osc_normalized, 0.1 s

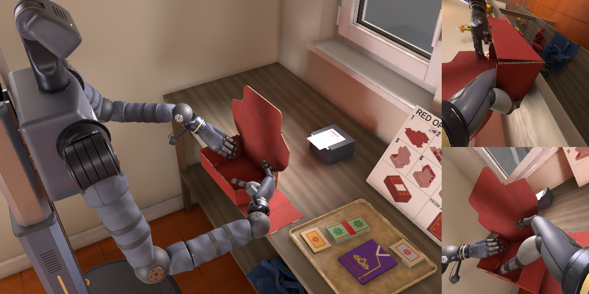R 533 -125 862, -6 99 -16, 99 7 11, 96, tips 15 -12 123, 24 106 124, 7 106 126, -10 40 66, -21 40 59. L 562 97 782, 66 4 -75, -6 100 0, 27, tips 11 -34 123, 19 -78 125, 4 -75 125, -13 -71 121, -28 -73 109. Base. Camera 24 -1022 1808, 32 71 -63, 89 -45 -5

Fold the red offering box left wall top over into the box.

[0.000, 0.000, 0.000, 0.000, 0.000, 0.000, -1.00, 0.000, 0.000, 0.000, 0.000, 0.000, 0.000, 0.000, 0.000, 0.000, 0.000, 0.000, 0.000, 0.000, 0.000, 0.000, 0.000, 0.000, 0.000, 0.000, 0.000, 0.000, 0.45, 0.007, -0.031, -0.006, 0.000, 0.011, 0.000, 0.000, -0.013, 0.000, 0.000, -0.031, 0.000, 0.000, -0.031, 0.000, 0.000, 0.000, 0.000]
